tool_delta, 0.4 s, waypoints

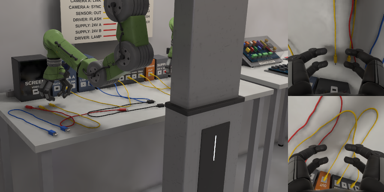R 172 476 1873, -1 100 0, -48 0 -88, 40, tips 18 -28 131, 18 28 130, -18 28 131, -18 -28 131. L -365 509 1526, 0 100 0, -66 0 -75, 40, tips 18 28 130, 18 -28 130, -18 -28 131, -18 28 131. Base. Camera 551, 1 30 95, 100 -2 0

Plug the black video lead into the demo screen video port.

R500500500500500500501t500500500i500500500m500500500r500500500 L501499505499500500493t500496500i500504500m500504500r500496500 B500500500
